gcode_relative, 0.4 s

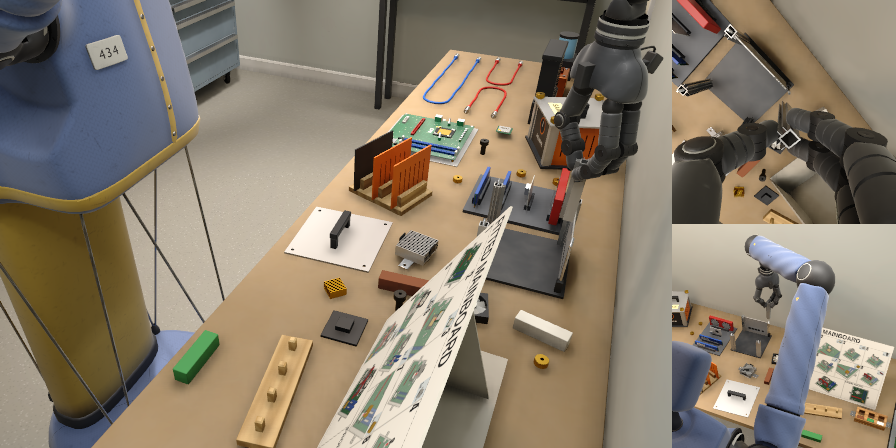R 902 54 254, 0 0 -100, 66 -75 0, 5, tips 0 -15 176, 15 11 177, -15 13 177. Base. Camera 837 -771 662, -30 76 -57, 93 37 1

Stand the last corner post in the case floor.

G91 G1 X8.4 Y9.7 Z-19.1 A0.0 B0.3 C1.8 S0.0
